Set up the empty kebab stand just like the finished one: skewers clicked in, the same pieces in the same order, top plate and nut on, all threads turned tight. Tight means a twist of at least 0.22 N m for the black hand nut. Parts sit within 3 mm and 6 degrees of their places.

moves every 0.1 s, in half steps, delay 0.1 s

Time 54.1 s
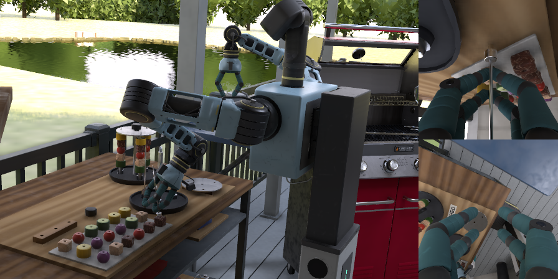C514 R525573752500600500600500498027t519478631i519522631m481522631r481478631e595548743 L467642625448581473545500411000t519506630i519499628m481495631r481505631e463557584

L510498501495500509500
L512498504494500511500
L514498504494500515500
L514498504491500517500t500487493
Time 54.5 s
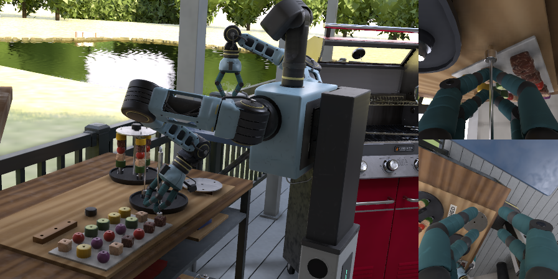C514 R525573752500600500600500498027t519478631i519522631m481522631r481478631e595548743 L468642626444578471545500411000t519506630i519499628m481495631r481505631e464557588

L514498504491500517500
L512498504491500517500
L510498503492500515500
L508498501494500513500
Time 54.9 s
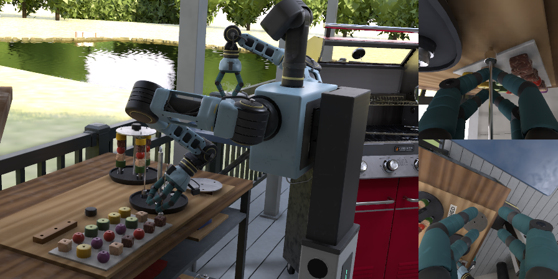C514 R525573752500600500600500498027t519478631i519522631m481522631r481478631e595548743 L470642627437571468545500411000t519508631i519498628m481495631r481505631e465559595

L506498499494500511500t500488494i500512493m500519489r500481489
L504498499497500510500t500495498i500502499m500509496r500491496
Lt500499499i500498501m500505498r500495498
L502500498i500498500m500504498r500496498
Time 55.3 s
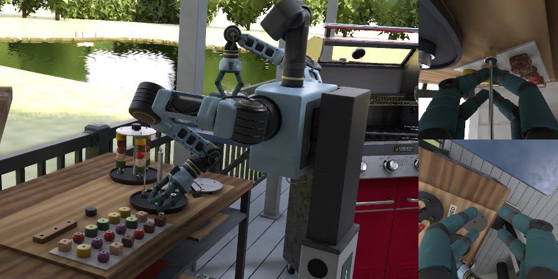C514 R525573752500600500600500498027t519478631i519522631m481522631r481478631e595548743 L471641627432565466545500411000t519508631i519497629m481495631r481505631e467561600

hold
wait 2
Lr500496497
Lt500502500i500497501m500499499r500501499
Lt500509501i500489502m500490500r500510500
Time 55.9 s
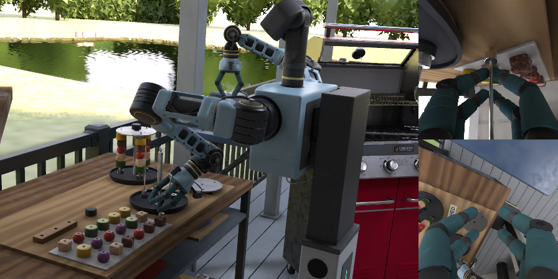C514 R525573752500600500600500498027t519478631i519522631m481522631r481478631e595548743 L471641627432564465545500411000t519508631i519494629m481494631r481507631e467561600

Lt500513501i500485502m500484500r500516500
Li500487501
Lt500505500r500508500
Li500497500m500497500
